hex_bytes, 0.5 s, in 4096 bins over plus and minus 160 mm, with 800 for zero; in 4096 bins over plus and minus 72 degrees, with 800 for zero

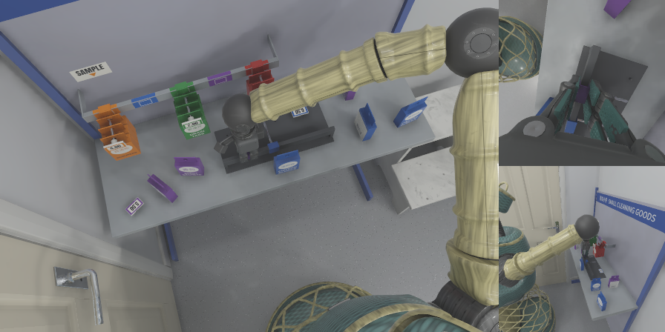R -63 1042 421, 0 100 -2, -29 2 96, 19. Camera 1115, -5 94 34, 100 5 0

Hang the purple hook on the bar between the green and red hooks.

8BC7EC36480180199DDE0
